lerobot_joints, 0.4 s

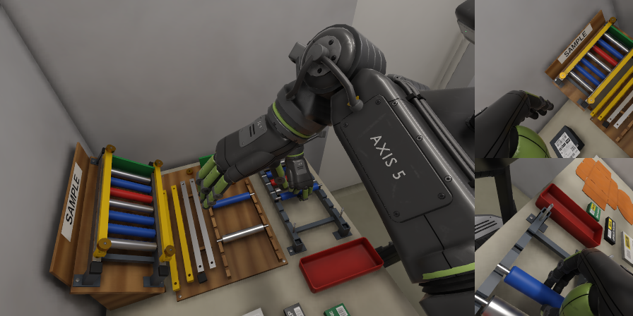R joints 23 63 -41 129 85 -77 -54, 274 -205 63, 4 -13 -99, -26 96 -14, 19, tips 15 30 124, 24 63 126, 7 64 125, -10 42 56, -22 42 51. L joints 124 32 -82 101 89 -97 69, 455 89 460, 0 0 -100, -100 0 0, 96, tips 15 12 123, 21 -106 124, 4 -106 125, -13 -107 122, -28 -104 102. Torso joints 463. Base. Camera 456 355 782, 2 -72 -70, -100 3 -6
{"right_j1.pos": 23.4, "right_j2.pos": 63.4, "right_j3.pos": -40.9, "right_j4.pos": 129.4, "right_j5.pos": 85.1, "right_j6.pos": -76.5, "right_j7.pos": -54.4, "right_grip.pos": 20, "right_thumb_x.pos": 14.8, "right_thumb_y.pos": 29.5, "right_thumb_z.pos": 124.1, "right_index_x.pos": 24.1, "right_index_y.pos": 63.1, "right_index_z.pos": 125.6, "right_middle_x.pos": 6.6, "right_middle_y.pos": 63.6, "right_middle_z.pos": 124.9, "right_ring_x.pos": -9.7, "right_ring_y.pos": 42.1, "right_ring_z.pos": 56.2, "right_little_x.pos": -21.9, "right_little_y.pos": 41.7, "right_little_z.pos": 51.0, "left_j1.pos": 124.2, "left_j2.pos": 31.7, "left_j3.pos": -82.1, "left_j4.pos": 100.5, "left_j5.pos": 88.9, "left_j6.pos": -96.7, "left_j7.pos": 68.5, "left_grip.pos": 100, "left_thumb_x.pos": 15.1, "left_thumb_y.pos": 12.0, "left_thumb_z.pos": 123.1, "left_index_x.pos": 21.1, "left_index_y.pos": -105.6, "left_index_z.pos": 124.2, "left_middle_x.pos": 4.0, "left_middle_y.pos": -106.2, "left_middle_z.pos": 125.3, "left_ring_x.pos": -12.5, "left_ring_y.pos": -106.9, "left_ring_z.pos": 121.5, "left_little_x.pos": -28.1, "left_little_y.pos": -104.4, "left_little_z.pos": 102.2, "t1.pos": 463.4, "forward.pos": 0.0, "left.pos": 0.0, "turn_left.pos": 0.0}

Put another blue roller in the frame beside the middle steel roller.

{"right_j1.pos": 23.1, "right_j2.pos": 63.3, "right_j3.pos": -41.1, "right_j4.pos": 129.2, "right_j5.pos": 84.9, "right_j6.pos": -76.3, "right_j7.pos": -54.5, "right_grip.pos": 4, "right_thumb_x.pos": 17.8, "right_thumb_y.pos": 55.5, "right_thumb_z.pos": 114.1, "right_index_x.pos": 21.2, "right_index_y.pos": 48.1, "right_index_z.pos": 120.6, "right_middle_x.pos": 5.7, "right_middle_y.pos": 52.1, "right_middle_z.pos": 120.0, "right_ring_x.pos": -10.2, "right_ring_y.pos": 42.6, "right_ring_z.pos": 55.7, "right_little_x.pos": -21.4, "right_little_y.pos": 41.0, "right_little_z.pos": 51.2, "left_j1.pos": 124.2, "left_j2.pos": 31.7, "left_j3.pos": -82.1, "left_j4.pos": 100.6, "left_j5.pos": 88.9, "left_j6.pos": -96.8, "left_j7.pos": 68.6, "left_grip.pos": 100, "left_thumb_x.pos": 15.1, "left_thumb_y.pos": 12.0, "left_thumb_z.pos": 123.1, "left_index_x.pos": 21.1, "left_index_y.pos": -105.6, "left_index_z.pos": 124.2, "left_middle_x.pos": 4.0, "left_middle_y.pos": -106.2, "left_middle_z.pos": 125.3, "left_ring_x.pos": -12.5, "left_ring_y.pos": -106.9, "left_ring_z.pos": 121.5, "left_little_x.pos": -28.1, "left_little_y.pos": -104.4, "left_little_z.pos": 102.2, "t1.pos": 463.4, "forward.pos": 0.0, "left.pos": 0.0, "turn_left.pos": 0.0}
